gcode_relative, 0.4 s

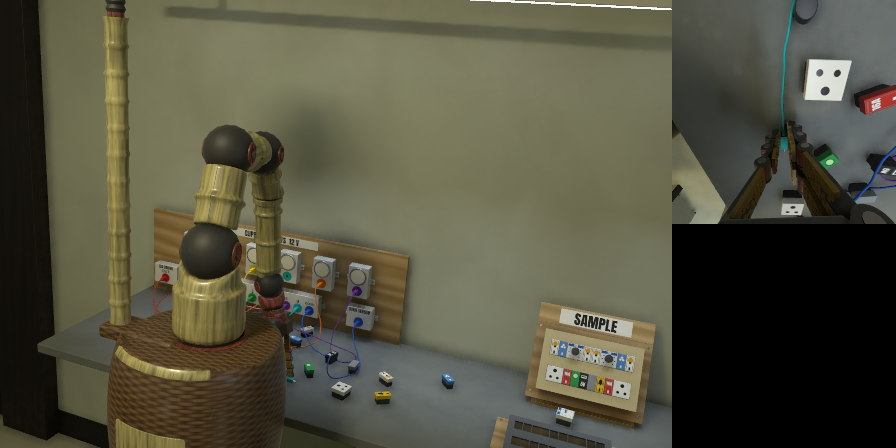R 458 -3 24, -1 -24 -97, 100 -8 1, 11. Base. Camera -1086 -675 968, 91 32 -27, 35 -93 8

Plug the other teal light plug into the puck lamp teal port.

G91 G1 X-2.6 Y9.9 Z26.7 A-0.1 B-0.1 C0.5 S0.0
